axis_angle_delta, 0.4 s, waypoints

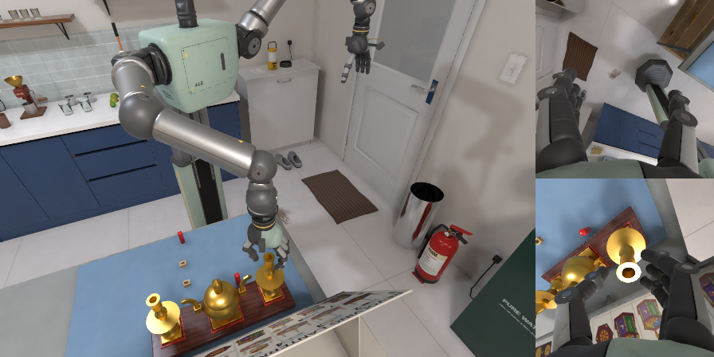R 648 -262 232, 2 1 -100, 81 58 2, 54, tips 0 -33 145, 23 31 147, 0 39 146, -23 30 147. L 455 472 517, 0 0 -100, 0 -100 0, 126, tips 0 76 145, 23 -74 147, 0 -74 147, -23 -74 147. Base. Camera 989 -592 906, -55 55 -63, 73 68 -3

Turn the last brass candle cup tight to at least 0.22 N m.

right position: 0.3 -0.3 0.1; rotation: -0.01 0.02 1.00 47.9; gripper: 4.9; thumb: 0.0 0.1 0.0; index: 0.0 0.0 0.0; middle: 0.0 -0.5 0.0; ring: 0.0 0.0 0.0
left position: 0.0 0.0 -0.1
base: 0.0 0.0 0.0
